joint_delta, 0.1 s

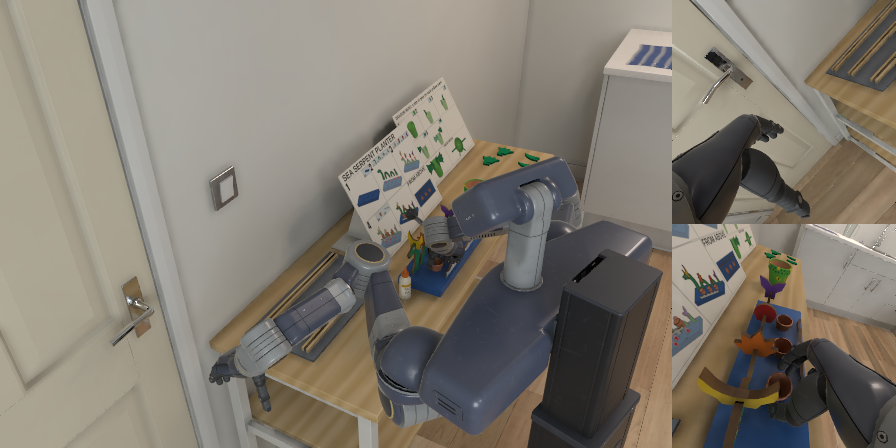R joints 61 85 -103 100 45 -92 141, 501 -387 812, 32 1 -95, 0 -100 -1, 45, tips 15 16 125, 24 76 126, 6 76 125, -10 40 66, -22 39 59. L joints -26 98 76 121 -66 -101 -91, 398 340 951, 0 0 -100, -100 0 0, 96, tips 15 12 123, 21 -106 124, 4 -106 125, -13 -107 122, -28 -104 102. Torso joints 467. Base. Camera -373 765 1891, 63 -55 -55, -69 -72 -5

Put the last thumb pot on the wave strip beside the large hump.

R502521508509521495498501t500500500i500500500m500500500r500500500l500500499 L501501498499498499500500 T499 B500500500
